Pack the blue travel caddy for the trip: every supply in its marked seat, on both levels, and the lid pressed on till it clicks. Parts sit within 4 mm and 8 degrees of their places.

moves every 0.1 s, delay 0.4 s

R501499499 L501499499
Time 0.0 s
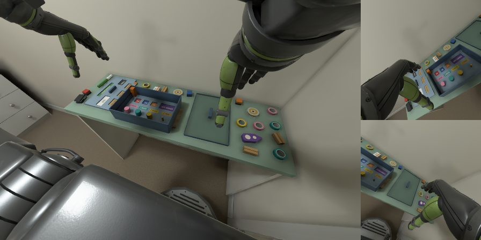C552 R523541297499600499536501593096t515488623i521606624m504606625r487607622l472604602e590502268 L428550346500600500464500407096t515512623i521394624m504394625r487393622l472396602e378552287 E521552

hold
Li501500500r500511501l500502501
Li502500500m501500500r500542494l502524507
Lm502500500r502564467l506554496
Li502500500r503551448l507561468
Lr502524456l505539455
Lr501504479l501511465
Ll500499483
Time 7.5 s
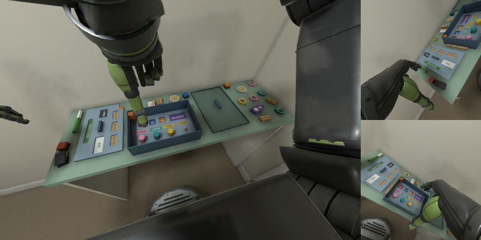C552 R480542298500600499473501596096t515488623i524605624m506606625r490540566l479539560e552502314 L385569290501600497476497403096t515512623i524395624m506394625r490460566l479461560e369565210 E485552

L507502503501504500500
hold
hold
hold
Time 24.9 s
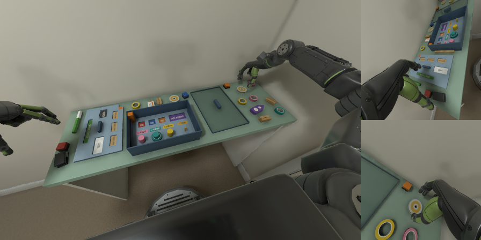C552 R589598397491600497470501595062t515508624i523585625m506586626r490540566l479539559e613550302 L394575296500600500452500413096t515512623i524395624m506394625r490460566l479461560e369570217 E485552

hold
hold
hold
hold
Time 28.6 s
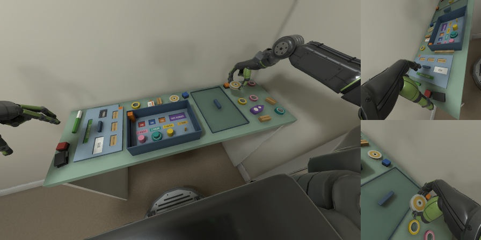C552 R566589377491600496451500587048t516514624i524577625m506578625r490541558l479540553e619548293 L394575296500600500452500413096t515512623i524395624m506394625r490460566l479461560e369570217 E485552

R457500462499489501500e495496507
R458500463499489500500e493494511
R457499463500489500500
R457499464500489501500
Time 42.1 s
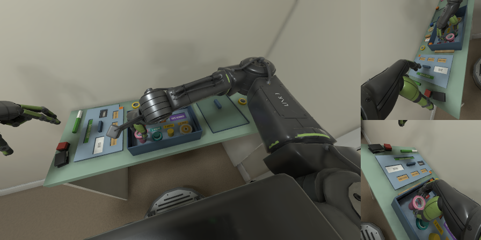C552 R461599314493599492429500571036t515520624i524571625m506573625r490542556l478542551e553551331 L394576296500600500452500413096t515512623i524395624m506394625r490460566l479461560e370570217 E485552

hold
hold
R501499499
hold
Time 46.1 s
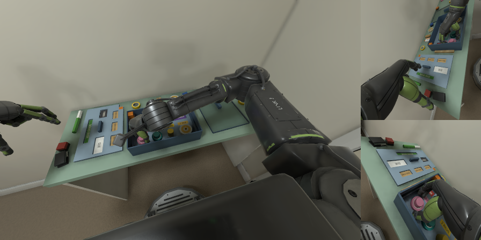C552 R461606313493599492429500570047t515515625i524577626m506578625r490542556l478542551e553556331 L394575296500600500452500413096t515512623i524395624m506394625r490460566l479461560e370570217 E485552

R546490528502511498500r500500502l500500503
R547494529502511498500r500500502
R547497529502511498500r500500502l500500502e543497487
R546499529502512497500r500500502e540497486
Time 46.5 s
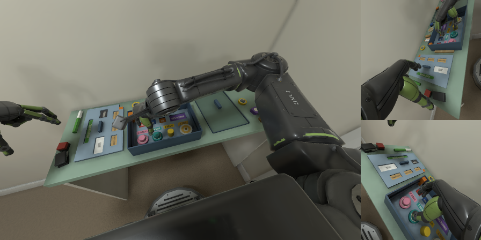C552 R470593318493600494434500575049t515515625i524579626m506579625r490540563l479539556e559547331 L394576296500600500452500413096t515512623i524395624m506394625r490460566l479461560e370570217 E485552

R546499529502512497500e537500484
R546499529502511497500l501500501e536501482
R547499529502511497500e536500480
R547499529501512497500
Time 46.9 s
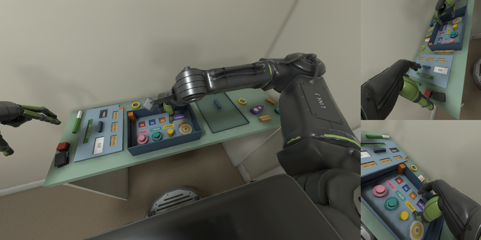C552 R489592331495600498448499585049t515515625i524579626m506579625r490540565l478539559e578546327 L394576296500600500452500413096t515512623i524395624m506394625r490460566l479461560e369570217 E485552

R547499529501512497500
R546499529501511497500
R546499529502511497500
R545499529502512498500e518499483
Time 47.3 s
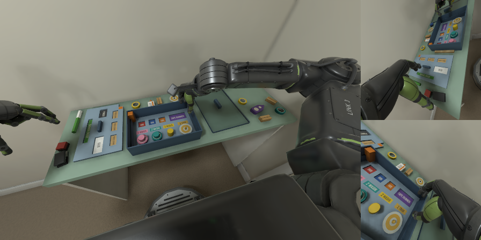C552 R506591342499600501461499592049t515515625i524579626m506579625r490540566l479539560e594545319 L394575296500600500452500413096t515512623i524395624m506394625r490460566l479461560e369570217 E485552

R546499530501512497500
R546499529501511497500
R546500529501512497500
R546499529501512497500
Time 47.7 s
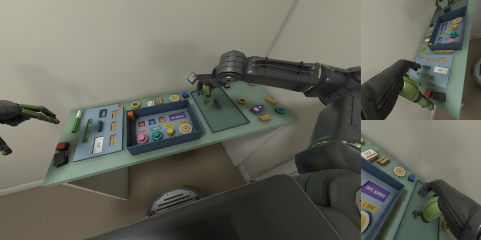C552 R526591355503600502477499597049t515515625i524579626m506579625r490540566l479539560e605547311 L394575296500600500452500413096t515512623i524395624m506394625r490460566l479461560e369570217 E485552

R546499530501512497500
R546499529501511497500
R545499529500511497500
R546499530500511497500e498497502
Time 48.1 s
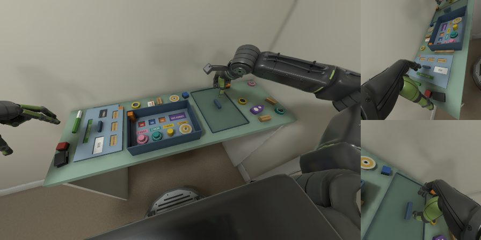C552 R548591369508600502497498600049t515515625i524579626m506579625r490540566l479539560e611547305 L394575296500600500452500413096t515512623i524395624m506394625r490460566l479461560e369570217 E485552

R545499530500511497500
R545499529501512497500
R545500529501512496500
R545500530500511496500
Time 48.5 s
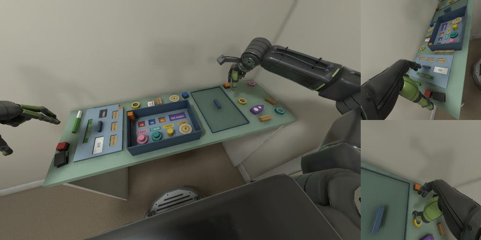C552 R566591381511599501511498599049t515515625i524579626m506579625r490540566l479539560e613548303 L394575296500600500452500413096t515512623i524395624m506394625r490460566l479461560e369570217 E485552

R545503529500511497500
R544506529500511497500e483498516
R539512526500510497500i499500500
R533517523501509497500
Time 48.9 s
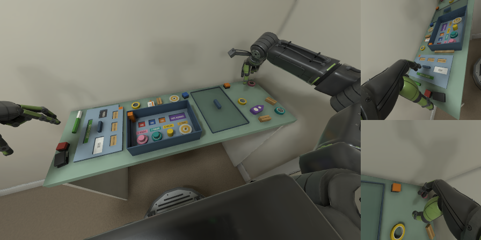C552 R585591393515599498528498596049t515515625i524579626m506579625r490540566l479539560e610548305 L394575296500600500452500413096t515512623i524395624m506394625r490460566l479461560e369570217 E485552

R522522515501506498500
R511520507
R504513503
R501506501
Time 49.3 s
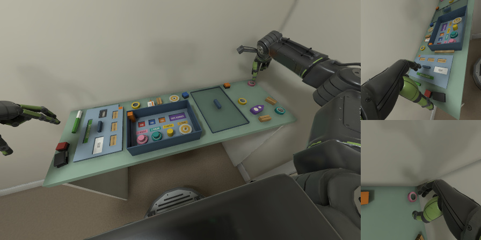C552 R606596407519598493544498590049t515515625i524579626m506579625r490540566l479539560e603548312 L394575296500600500452500413096t515512623i524395624m506394625r490460566l479461560e369570217 E485552

R499502500500501500500
hold
hold
hold
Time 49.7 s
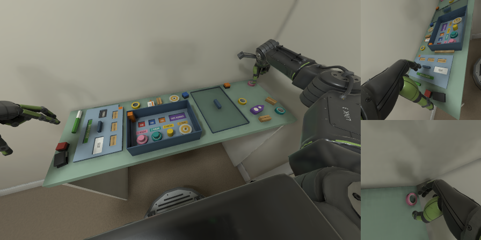C552 R611603410520598493548497588049t515515625i523579626m506579625r490540566l479539560e599552316 L394575296500600500452500413096t515512623i524395624m506394625r490460566l479461560e369570217 E485552

hold
hold
R500498499
hold
R499498499
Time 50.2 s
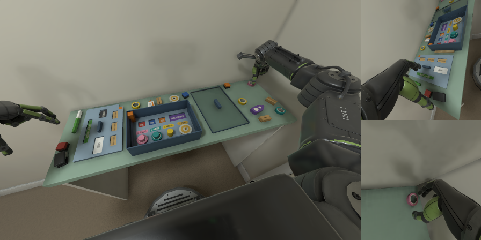C552 R611604410520598493549497587049t515515625i523579626m506579625r490540566l479539560e598552316 L394575296500600500452500413096t515512623i524395624m506394625r490460566l479461560e369570217 E485552

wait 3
R502502502502499502500
R505505506503499505500
R506509508503500506500
R505512508503500506500
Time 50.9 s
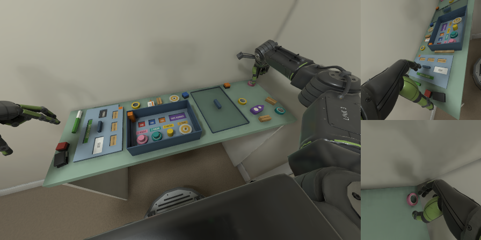C552 R611603410520598493549497587049t515515625i523579626m506579625r490540566l479539560e598552316 L394575296500600500452500413096t515512623i524395624m506394625r490460566l479461560e369570217 E485552

R503515504
R501515501501500501500t500505500i500495500m500495500
R500510499
R500504499t500505500i500495500m500495500
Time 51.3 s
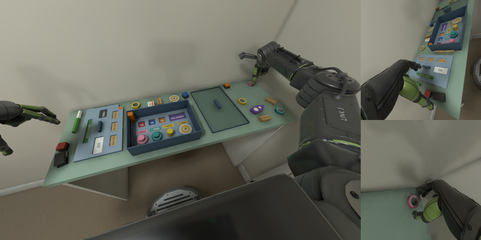C552 R612606413514599496548497588049t515515625i523579626m506579625r490540566l479539560e597553317 L394575296500600500452500413096t515512623i524395624m506394625r490460566l479461560e369570217 E485552

R500502499t501505500i500494500m500495500
Rt501505500i500494500m500495500
Rt501501500i500499500m500495500
Rt501505499i500498499m500499499l500500499
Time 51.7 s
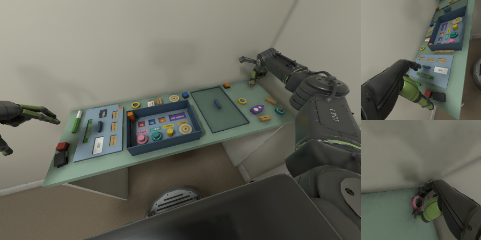C552 R613612414511599497548497588045t515516625i523576626m506577625r490540566l479539560e595556318 L394575296500600500452500413096t515512623i524395624m506394625r490460566l479461560e369570217 E485552

R501500499t502511498i500496499m500497499r500500497l500500498
R501492499t502517497i499493499m500495498l500500497
R501479499i499493499m500494498r500500497
R499463498501500500500i499491498m500492498r500500497l501500497
R495453494501499500500i499490498r500500497
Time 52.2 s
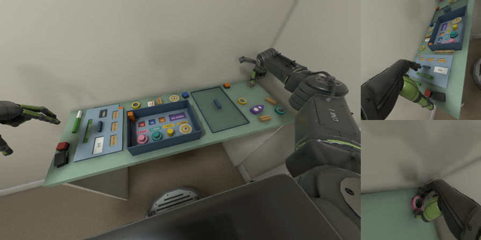C552 R612612414511599498548497588039t514517625i524572626m506571626r490540566l479539560e595557318 L394575296500600500452500413096t515512623i524395624m506394625r490460566l479461560e369570217 E485552

R483457483500496500500t501515497r500500497l501501498e520481483
R472468471500493500500i499491498r500500497l500500498e529485475
R466481464500491500500
R462489461499490500500m499493498r500501497l500500498
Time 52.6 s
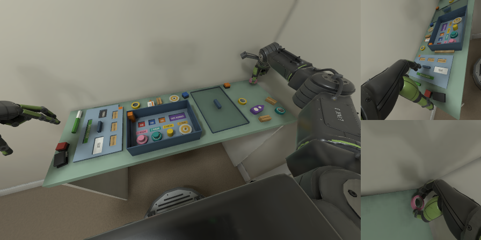C552 R612604414511599498548497588037t515520624i524572626m507571625r490540563l479539556e597553317 L394575296500600500452500413096t515512623i524395624m506394625r490460566l479461560e369570217 E485552

R460494461499489501500
R460498461499489501500
R460500460499489501500r500501499l500501499
R460500460499490501500
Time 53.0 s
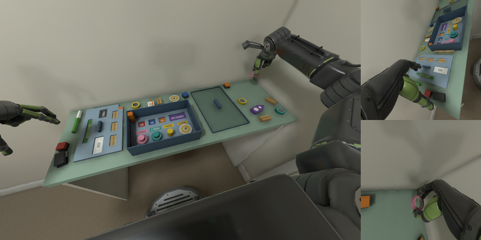C552 R602590404512599500540495591037t515519624i524571626m507571625r490540559l479540554e608547308 L394575296500600500451500413096t515512623i524395624m506394625r490460566l479461560e369570217 E485552

R459500460499490500500
R459500461499489500500t500516497r499501499l500501499e505497492
R459500462499489501500
R458500462499489501500
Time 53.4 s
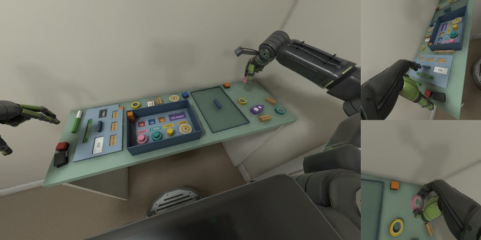C552 R585588388512599502525495597037t515519624i524571626m506571625r490541557l479540552e615548299 L394575296500600500452500413096t515512623i524395624m506394625r490460566l479461560e369570217 E485552

R458501464499489500500
R456500465499488500500
R455500466499488501500
R456500467499489501500e487495516
